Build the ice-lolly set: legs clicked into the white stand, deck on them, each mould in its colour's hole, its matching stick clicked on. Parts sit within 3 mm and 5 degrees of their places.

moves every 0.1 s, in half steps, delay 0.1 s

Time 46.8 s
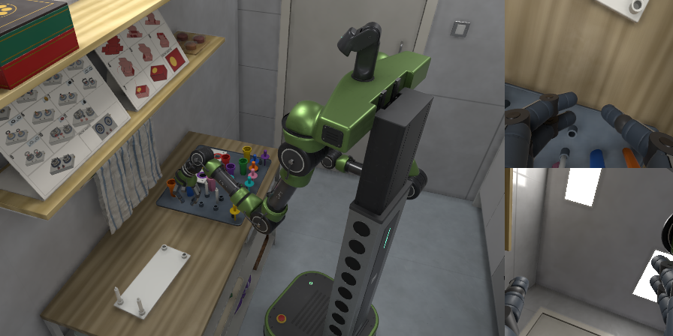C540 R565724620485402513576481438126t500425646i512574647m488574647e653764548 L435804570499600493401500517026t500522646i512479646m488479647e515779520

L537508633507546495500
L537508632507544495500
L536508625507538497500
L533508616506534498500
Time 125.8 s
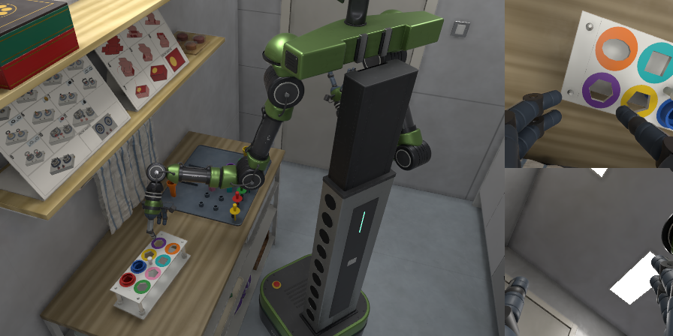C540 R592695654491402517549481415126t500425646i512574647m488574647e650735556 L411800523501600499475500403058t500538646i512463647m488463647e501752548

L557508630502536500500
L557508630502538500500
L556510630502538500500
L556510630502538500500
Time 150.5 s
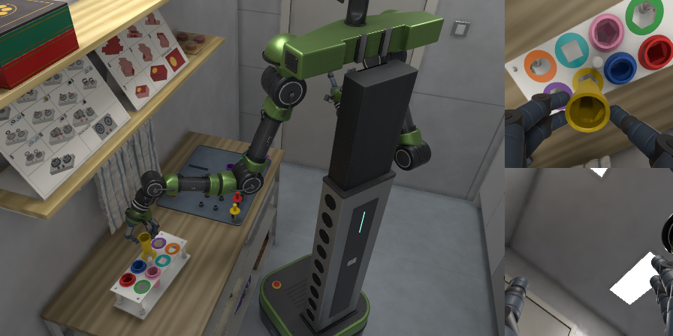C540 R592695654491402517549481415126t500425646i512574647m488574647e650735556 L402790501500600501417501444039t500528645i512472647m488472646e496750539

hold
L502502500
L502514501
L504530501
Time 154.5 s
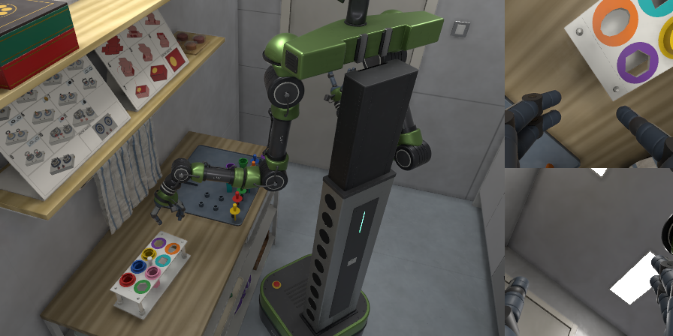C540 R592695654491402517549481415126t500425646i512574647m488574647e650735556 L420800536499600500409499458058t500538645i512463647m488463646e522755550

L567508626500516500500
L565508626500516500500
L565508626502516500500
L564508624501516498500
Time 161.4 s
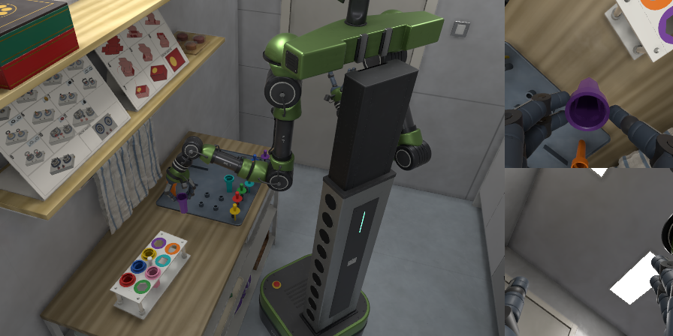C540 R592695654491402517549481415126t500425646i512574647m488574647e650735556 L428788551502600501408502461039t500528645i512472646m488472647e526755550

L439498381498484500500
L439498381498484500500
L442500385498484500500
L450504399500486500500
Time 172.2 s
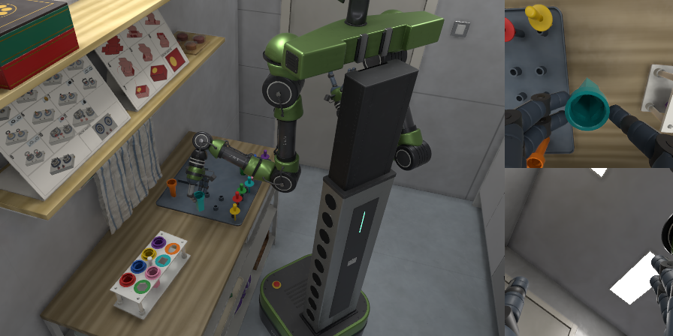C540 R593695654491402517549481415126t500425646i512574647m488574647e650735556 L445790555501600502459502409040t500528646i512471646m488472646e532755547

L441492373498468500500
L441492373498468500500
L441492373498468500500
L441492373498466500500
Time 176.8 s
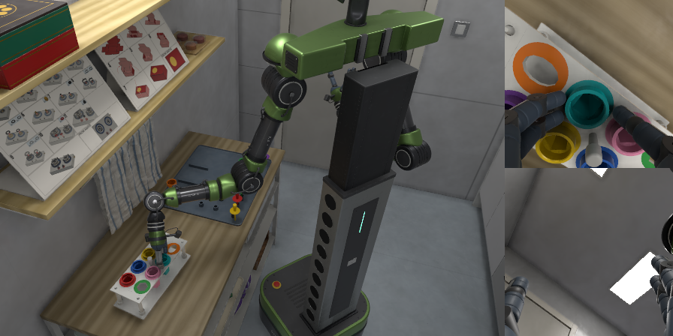C540 R592695653491402517549481415126t500425646i512574647m488574647e650735556 L417809494501600500512500401051t500535645i512467647m488466646e496750540

L499446554500524500500i500496500
L498468575500534500500
L495488588500542500500
L493500595500546500500
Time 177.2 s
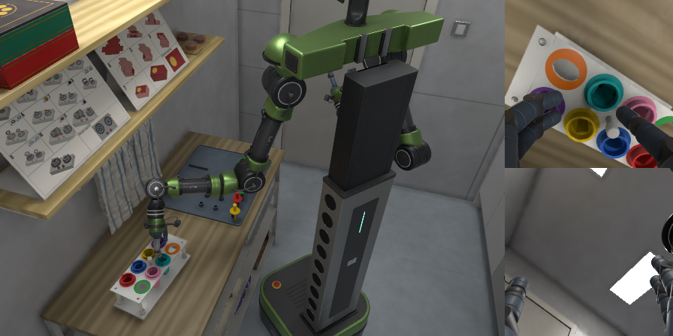C540 R592695653491402517549481415126t500425646i512574647m488574647e650735556 L416801501501600500500500400057t500538645i512464646m488463646e499751542

L493504597500546502500
L494506598502546501500
L493504597502546501500
L493504597502546500500
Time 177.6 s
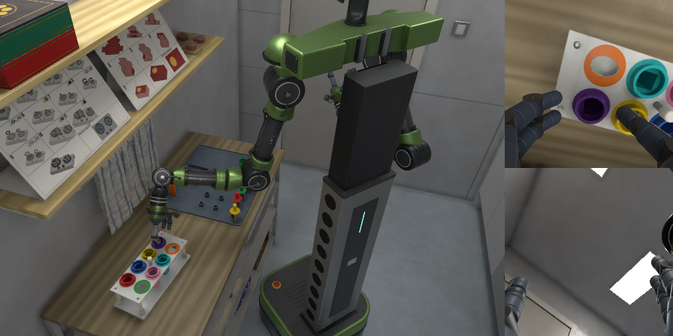C540 R592695654491402517549481415126t500425646i512574647m488574647e650735556 L415801518500600500473500404058t500538645i512464646m488463646e504753547

L493504597500546500500
L493506597500544500500
L495506596500546502500
L493506597502546501500
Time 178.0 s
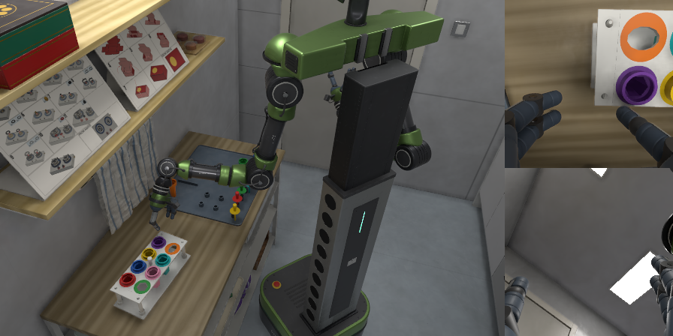C540 R592695654491402517549481415126t500425646i512574647m488574647e650735556 L413802534501600500448500414058t500538645i512463646m488463646e508753550

L493504597502546501500
L493504597502544500500
L495504596502544500500
L493506597500546500500
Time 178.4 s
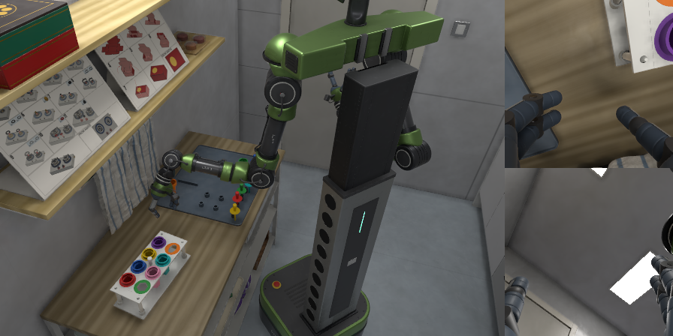C540 R592695654491402517549481415126t500425646i512574647m488574647e650735556 L412803551500600500427500431058t500538645i512463646m488463646e510754552

L493506597500546502500
L493506597500546502500
L493504597502546501500
L493504597502546500500
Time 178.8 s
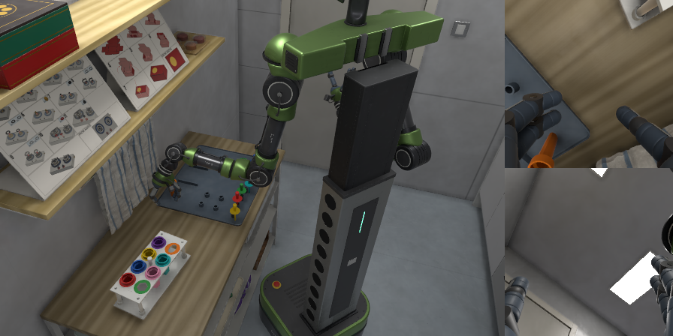C540 R592695654491402517549481415126t500425646i512574647m488574647e650735556 L411804568500600499412500453058t500538645i512463646m488463646e509754554

L493504597502546500500
L493504597502546500500
L495506596502546501500
L493504597502544501500
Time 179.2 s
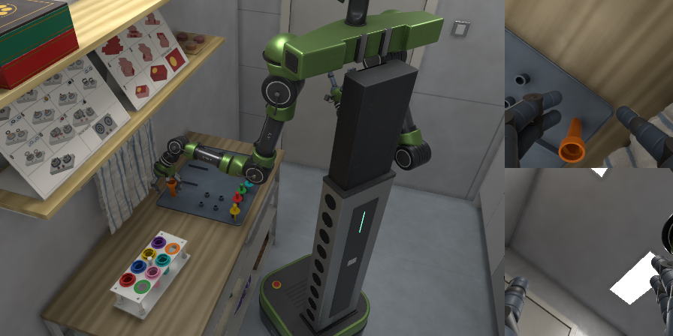C540 R592695654491402517549481415126t500425646i512574647m488574647e650735556 L409805584501600500402501479058t500538645i512463646m488463646e507753557

L493504597502544501500
L493504595500544500500
L495504586500542500500
L497504569500534500500
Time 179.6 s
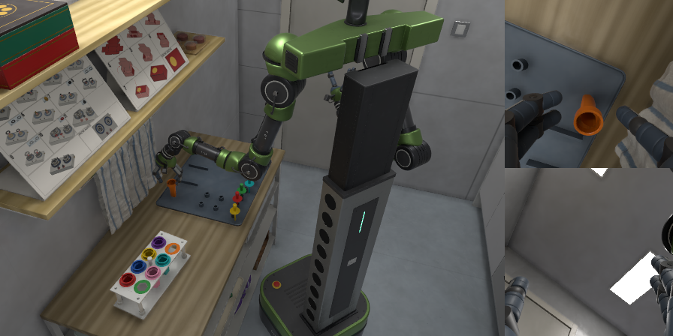C540 R592695654491402517549481415126t500425646i512574647m488574647e650735556 L408806601500600500400500506058t500538645i512463646m488463646e503752561

L498502548502524501500
hold
hold
hold
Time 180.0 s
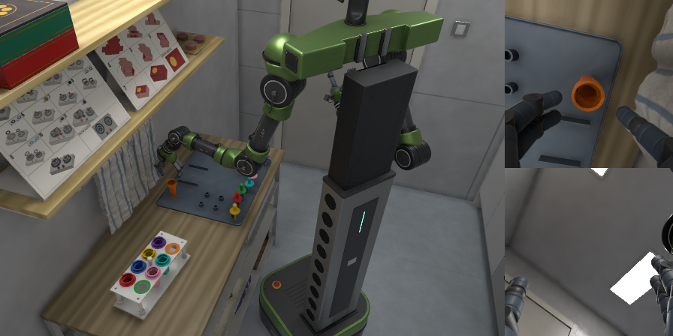C540 R592695654491402517549481415126t500425646i512574647m488574647e650735556 L407807611500600500403500522058t500538645i512463646m488463646e499750564

hold
hold
L502498500
hold
L504498499
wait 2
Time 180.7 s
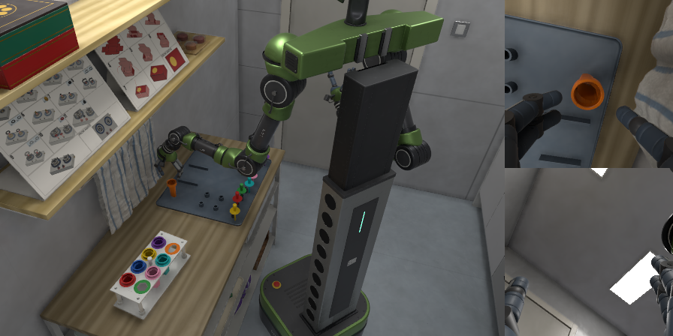C540 R592695654491402517549481415126t500425646i512574647m488574647e650735556 L407807611500600500403500522058t500538645i512463646m488463646e500750564

hold
L500514498
L500532498500500498500
L500546498t500496500i500503500m500503500
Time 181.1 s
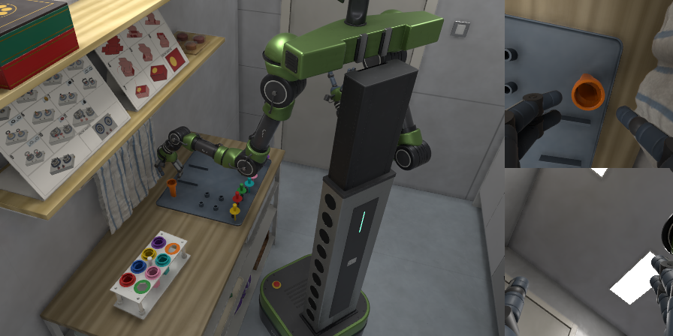C540 R592695654491402517549481415126t500425646i512574647m488574647e650735556 L407808611500600500403500522058t500538645i512463646m488463646e500750564

L501548498t500497500i500502500m500502500
L501540498t500497500i500503500m500503500
L502532500t500500501i500501500m500500501
L502518500m500501500
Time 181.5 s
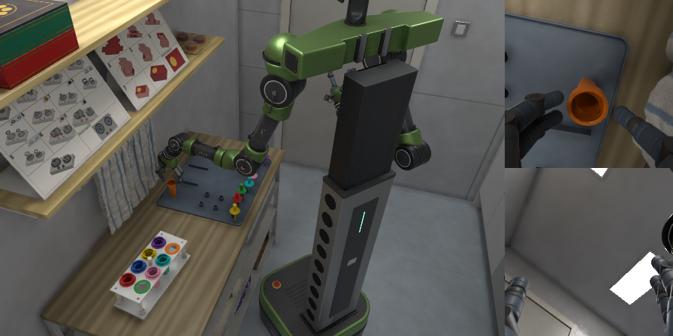C540 R592695654491402517549481415126t500425646i512574647m488574647e650735556 L407816611501600500403501522053t500535645i512466647m488465646e499750565

hold
hold
Lt500495499i500504500m500504500
Lt500494499i500505500m500505500
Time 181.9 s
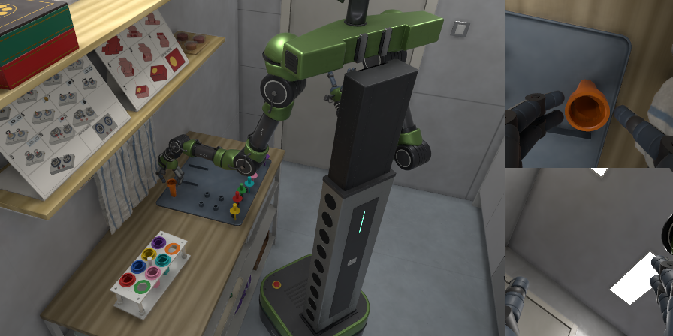C540 R592695654491402517549481415126t500425646i512574647m488574647e650735556 L407818611501600500403501522053t500536646i512466647m488466646e498750565

Li500505500m500505500
Lt500495500i500505500m500505500
Lt500495500i500505500m500505500
Li500505500m500505500
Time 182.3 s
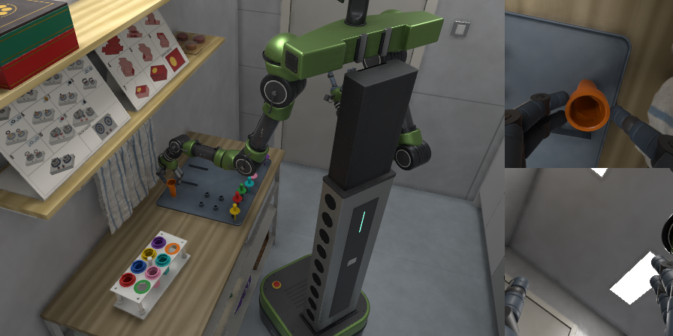C540 R592695654491402517549481415126t500425646i512574647m488574647e650735556 L407818611501600500403501522041t500529646i512471647m488471647e498750565

Lt500499500i500501500m500501500
Lt500496499i500503499m500503499
hold
Lt500494499i500504499m500504499
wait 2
L502472500
L501442498500498500500
L504406491500494500500
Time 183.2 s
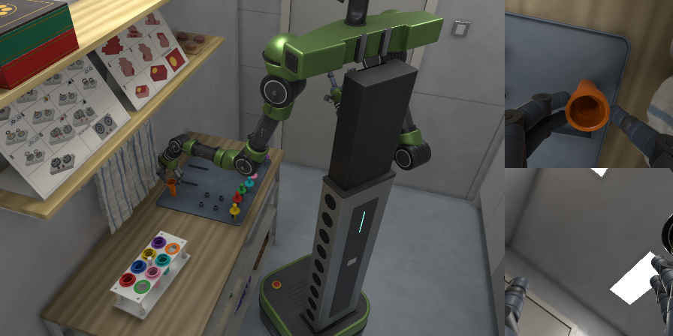C540 R592695654491402517549481415126t500425646i512574647m488574647e650735556 L407816611501600500403501522039t500529646i512472647m488472647e498750565

L505388478500488500500
L510392456500478500500
L513410437498466500500
L516440424498458500500
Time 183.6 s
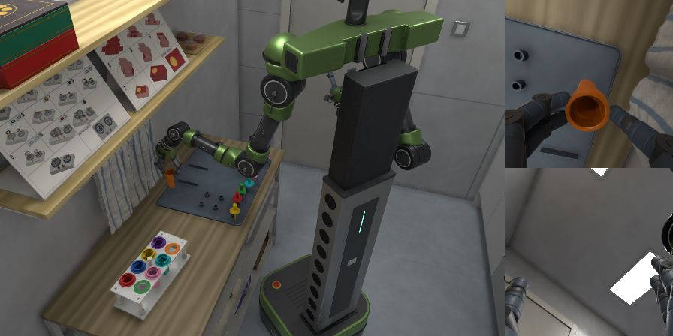C540 R592695654491402517549481415126t500425646i512574647m488574647e650735556 L408799606500600500401500514039t500529646i512472647m488472647e500751563

L516464416498454500500
L515480414500452500500
L517488411500452500500
L517490411500452500500
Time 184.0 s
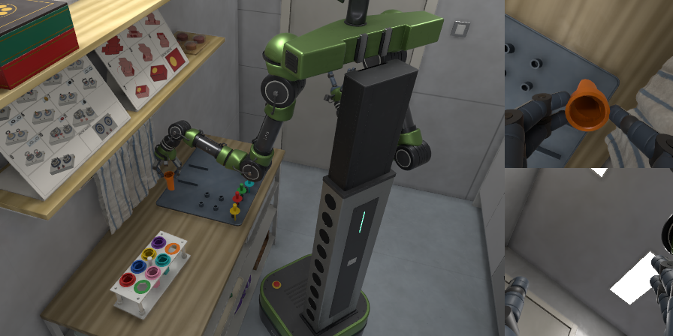C540 R592695654491402517549481415126t500425646i512574647m488574647e650735556 L410792590500600500401500483039t500529646i512472647m488472647e505753559

L517492411498452499500
L517492413498452499500
L515490414498452500500
L517492411500452500500
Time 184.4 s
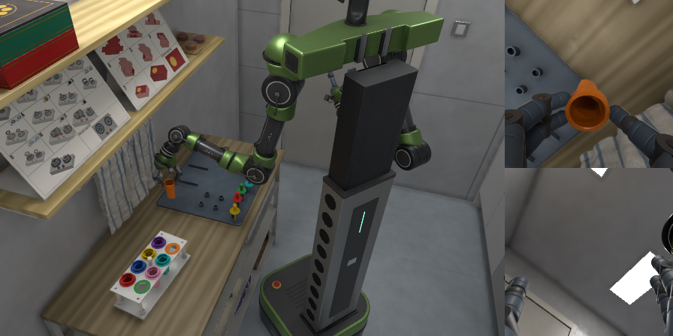C540 R592695654491402517549481415126t500425646i512574647m488574647e650735556 L413791575500600500410500456039t500529646i512472647m488472647e509753556

L515490412500452500500
L517492411500452500500
L517490413498452500500
L517492413498452500500
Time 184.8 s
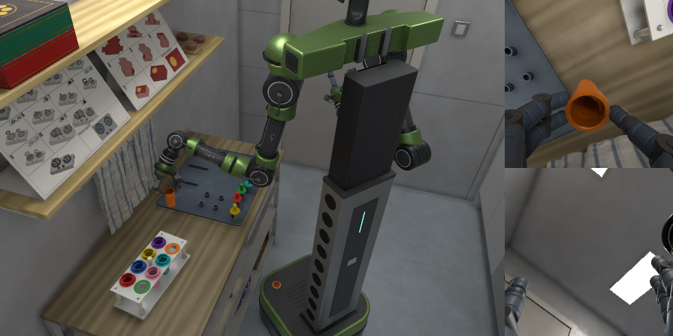C540 R592695654491402517549481415126t500425646i512574647m488574647e650735556 L416790560500600501426500433039t500529646i512472647m488472647e511754553

L515490414498452500500
L515490412498452500500
L517492411500452498500
L517492411500452498500
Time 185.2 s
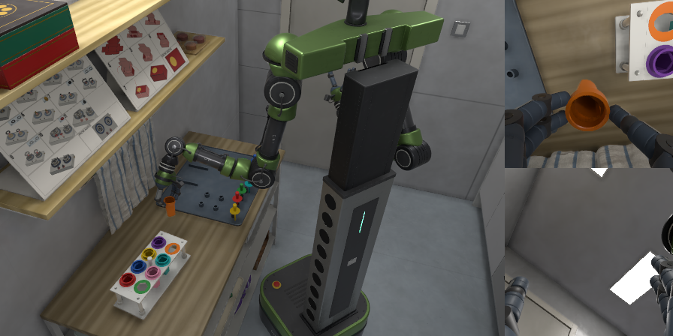C540 R592695654491402517549481415126t500425646i512574647m488574647e650735556 L418788547499600500445500416039t500529646i512472647m488472647e511754552

L517492413500452500500
L515490414498452500500
L517490413498450500500
L517490413498450500500
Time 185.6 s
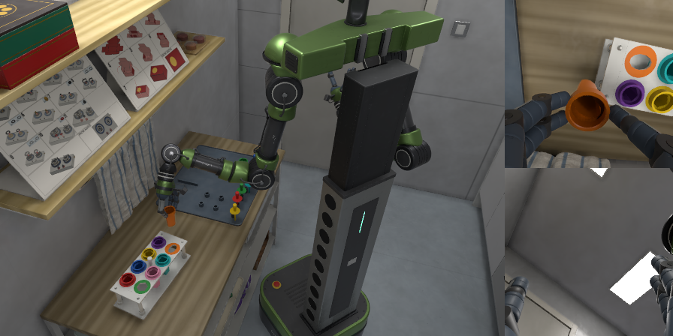C540 R592695654491402517549481415126t500425646i512574647m488574647e650735556 L420787532500600500471500404039t500529646i512472647m488472647e509754550

L517492413500452500500
L515496414500454500500
L514500418500456500500
L513512431500462498500
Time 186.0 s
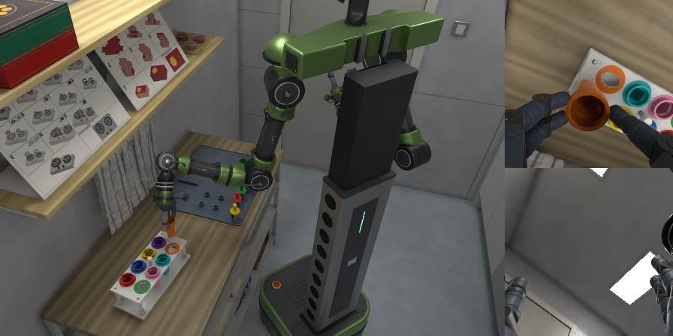C540 R592695654491402517549481415126t500425646i512574647m488574647e650735556 L423786517499600501499501400039t500529646i512472647m488472647e506753547

L510518448498470499500
L507516471
L505508488498492500500
hold
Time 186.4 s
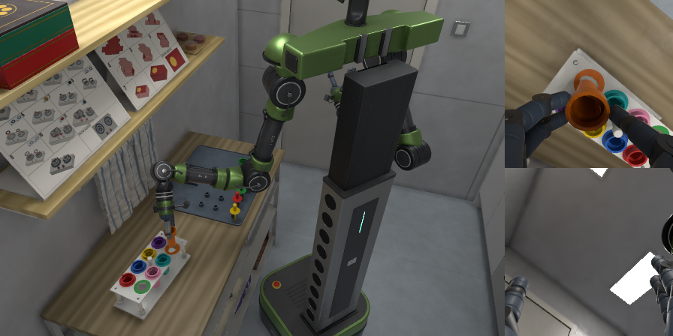C540 R592695653491402517549481415126t500425646i512574647m488574647e650735556 L424789509500600500516500401039t500529646i512472647m488472647e504752545

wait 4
L500498502
hold
hold
L500514500500502500500
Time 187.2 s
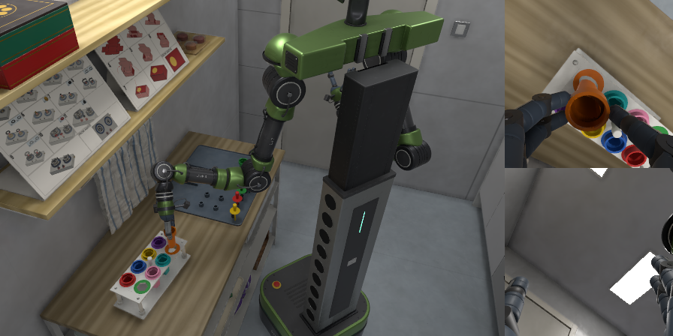C540 R592695653491402517549481415126t500425646i512574647m488574647e650735556 L424789509500600500516500401039t500529646i512472647m488472647e504752545

L498532500
L498552500502502500500
L500562500
L502568500
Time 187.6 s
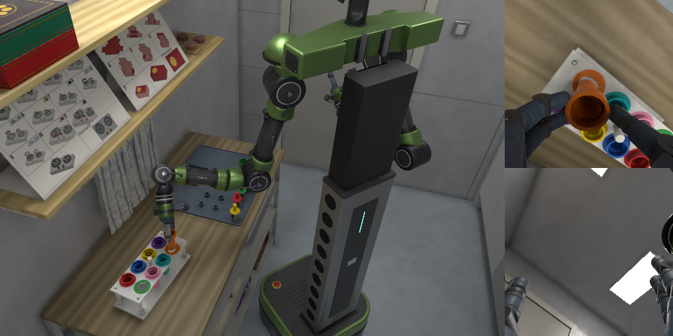C540 R592695653491402517549481415126t500425646i512574647m488574647e650735556 L424794509500600500515500401039t500529646i512472647m488472647e504753545

L502570500
L502562501
L502550501
L502536501
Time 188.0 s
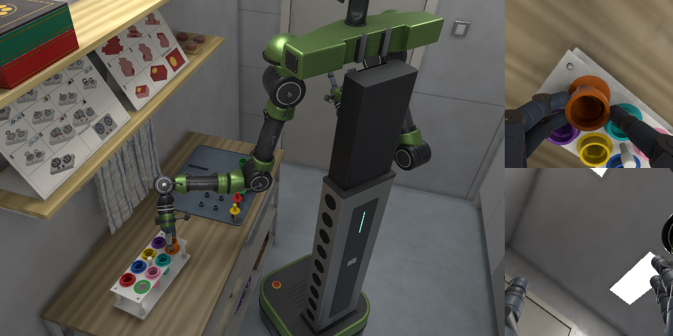C540 R592695653491402517549481415126t500425646i512574647m488574647e650735556 L424806509500600501515501401039t500529646i512472647m488472647e505753545

L502526501
L502516501
hold
hold
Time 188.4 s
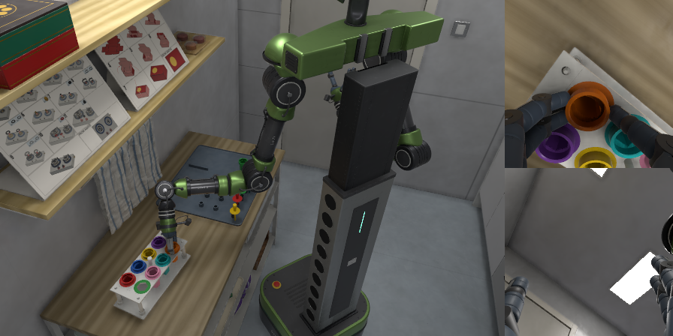C540 R592695653491402517549481415126t500425646i512574647m488574647e650735556 L424811509500600501515500401039t500529646i512472647m488472647e505753545

hold
Lt500497500i500502500m500502500
Lt500499500i500500501m500500501
Lt500502500i500498500m500498500
Lt500503500i500497500m500497500
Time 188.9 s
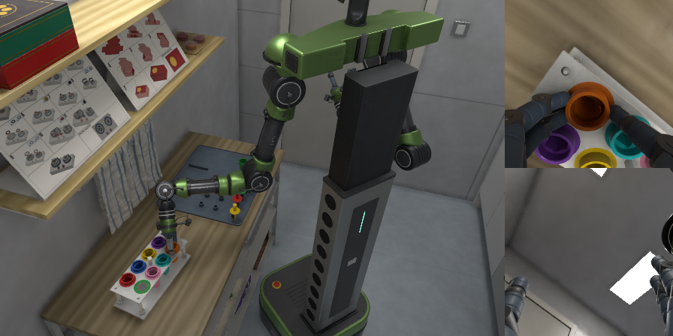C540 R592695653491402517549481415126t500425646i512574647m488574647e650735556 L424811509500600500515500401040t500529646i512472647m488471647e505753545

Lt500504500i500496500m500496500
Lt500504500i500496500m500496500
Lt500504500
Lm500497500
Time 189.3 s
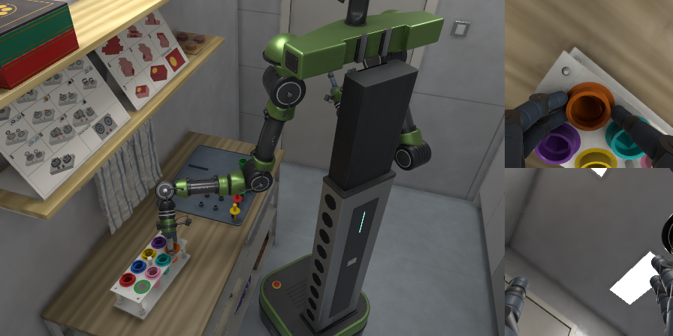C540 R592695654491402517549481415126t500425646i512574647m488574647e650735556 L424811509500600500515500401047t500533646i512468647m488468647e505753545

hold
Lt500502500
Li500499499m500498499
hold
L502484500m500500499
L502460501m500501500
L507436513498494507500t500504500i500496501m500498501
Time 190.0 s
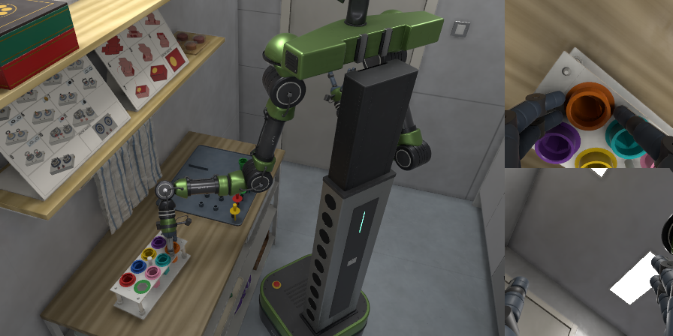C540 R592695654491402517549481415126t500425646i512574647m488574647e650735556 L424810509500600501515500401052t500535646i512467646m488465646e505753545

L517426535496484516500t500503500
L533440566495468528500t500502500
L551464596498454540500i500499500m500499500
L562488616504444548500
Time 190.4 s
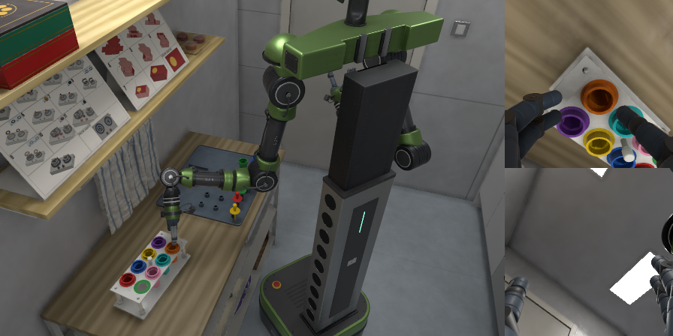C540 R592695653491402517549481415126t500425646i512574647m488574647e650735556 L427799516490599498526500404058t500538646i512463647m488464647e511754547

L567502626511440551500
L567508626522440548500
L565510626534442543500
L564510624543444532500
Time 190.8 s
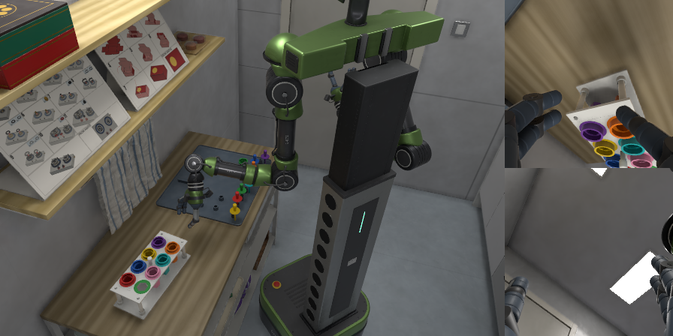C540 R593695654491402517549481415126t500425646i512574647m488574647e650735556 L437799537462592495555519419058t500538646i512463647m488463647e531755550

L563510626548446519500
L563510626553448505500
L561512627557450496500
L559510627557450488500
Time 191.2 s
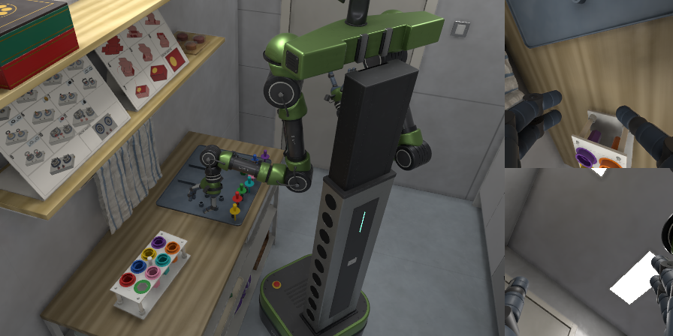C540 R593695654491402517549481415126t500425646i512574647m488574647e650735556 L447800558451587505573544448058t500538646i512463647m488463647e544753546

L559510627555450482500
L559508627553450474500
L559510627550450469500
L557510628545448464500
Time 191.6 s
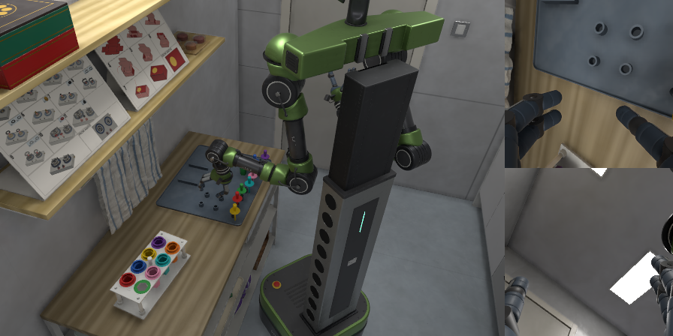C540 R593695654491402517549481415126t500425646i512574647m488574647e650735556 L458802580456588519588546487058t500538646i512463647m488463647e547752542

L557510630540448461500
L557510630537446460500
L557508630533446459500
L556508630525444459500
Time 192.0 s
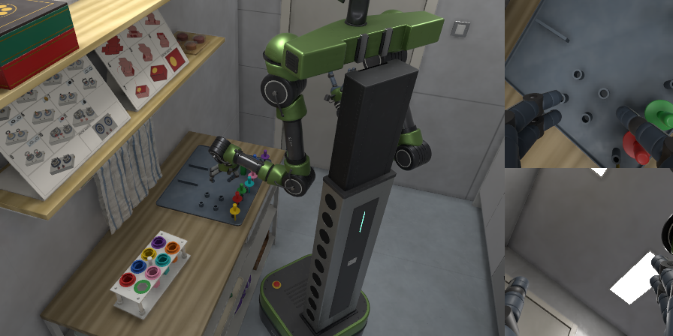C540 R593695654491402517549481415126t500425646i512574647m488574647e650735556 L468804602468591527594525524058t500538646i512463647m488463647e544753540

L556508630514444457500
L556510632503442456500
L557508634493440456500
L557508634483438459500
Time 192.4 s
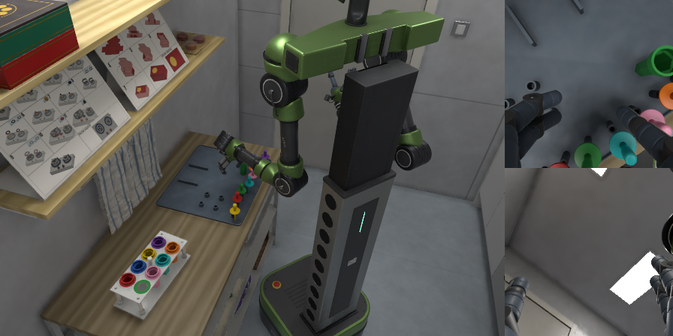C540 R593695654491402517549481415126t500425646i512574647m488574647e650735556 L478806624482595524583501556058t500538646i512463647m488463647e536754540

L557508634477436465500
L554506625474442471500
L545504606477450481500
L533502574483466488500
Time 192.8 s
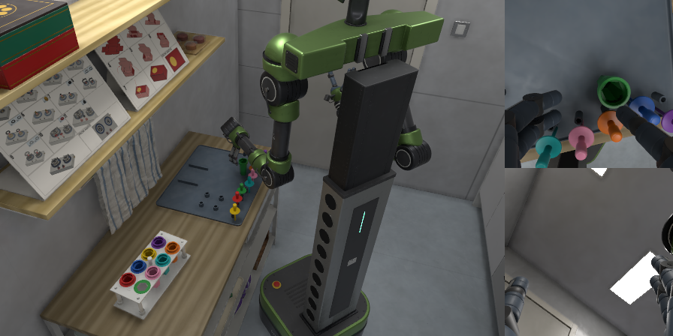C540 R592695654491402517549481415126t500425646i512574647m488574647e650735556 L487807645497600506558497581058t500538646i512463647m488463647e524755551

L518500539490480494500
hold
hold
hold
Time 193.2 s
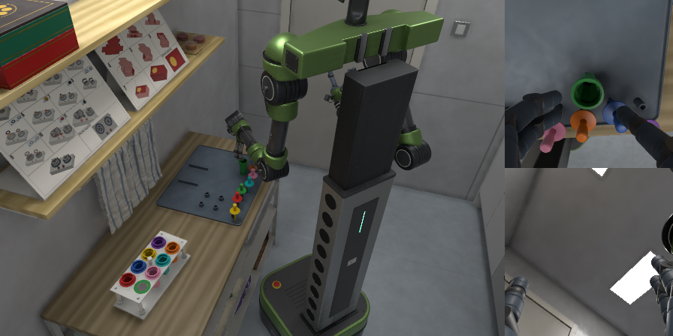C540 R593695654491402517549481415126t500425646i512574647m488574647e650735556 L491807652500600499548501588058t500538646i512463647m488463647e521754559

hold
hold
L500500500
L498500499
hold
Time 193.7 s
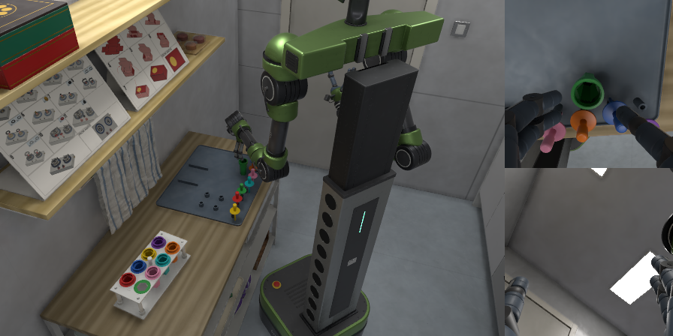C540 R593695654491402517549481415126t500425646i512574647m488574647e650735556 L491807652500600500548500588058t500538646i512463647m488463647e521754559

hold
L500500498
hold
hold
L501516498
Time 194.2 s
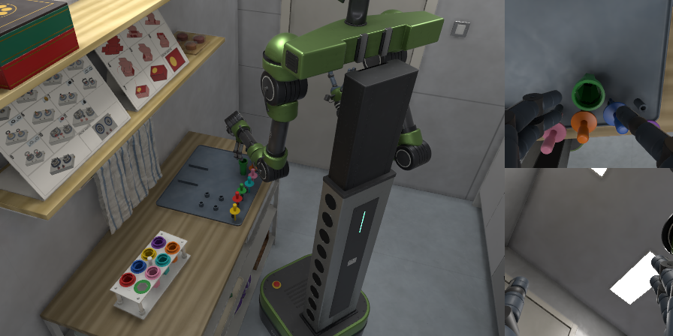C540 R593695654491402517549481415126t500425646i512574647m488574647e650735556 L490808652500600500548500588058t500538646i512463647m488463647e520754559

L502532500
L502546500t500496500i500503500m500503500
L502546500t500498500i500502500m500502500
L500540498t500497500i500503500m500503500
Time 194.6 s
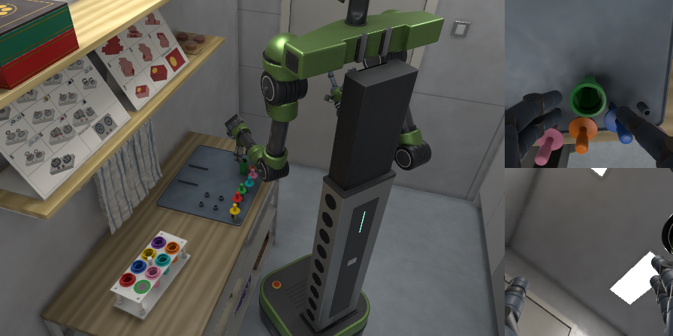C540 R593695654491402517549481415126t500425646i512574647m488574647e650735556 L490813652500600500548500588055t500537646i512464647m488464647e520754559

L500532498t500499500i500501500m500501500
hold
hold
L502500500
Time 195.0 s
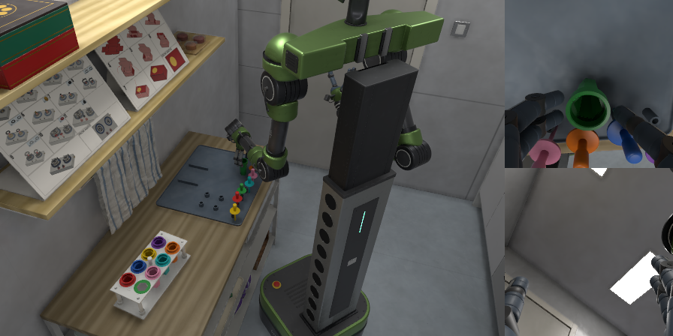C540 R593695654491402517549481415126t500425646i512574647m488574647e650735556 L490818652500600500548500588053t500535646i512465647m488466647e520754559

Lt500496500i500505500m500504500
Lt500495500m500505500
Lt500495500i500505500m500505500
Lt500495500i500506500m500506500
Lt500495500i500506500m500506500
